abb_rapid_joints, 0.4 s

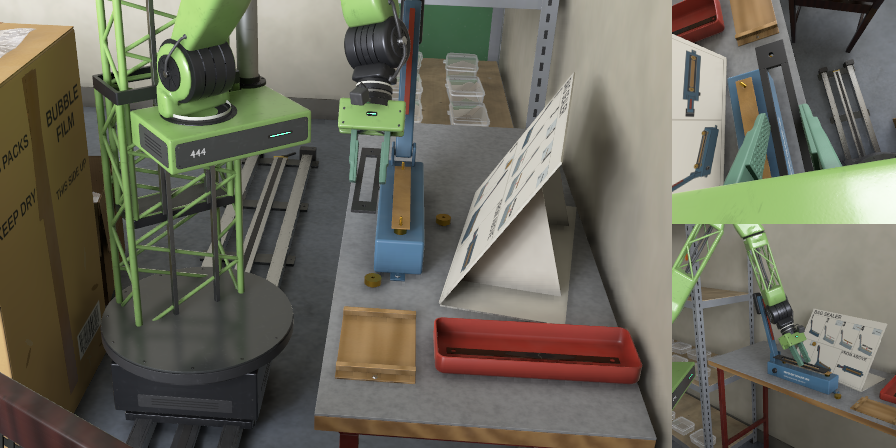R joints -9 27 135 -103 27 -32, 700 -2 115, 44 -37 -82, -64 -77 0, 38. Torso joints 560. Base. Camera 1802 -841 757, -72 51 -46, 57 82 2
MoveAbsJ [-9.3,26.8,135.0,-103.4,26.8,-31.6], vmax, fine, tool0;
g_MoveTo 38.4;
Set_torso [559.8];
Set_base [0.0,0.0,0.0];

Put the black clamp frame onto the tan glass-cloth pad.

MoveAbsJ [-14.1,28.6,131.0,-94.6,27.8,-37.0], vmax, fine, tool0;
g_MoveTo 26.6;
Set_base [-0.1,-0.1,0.0];
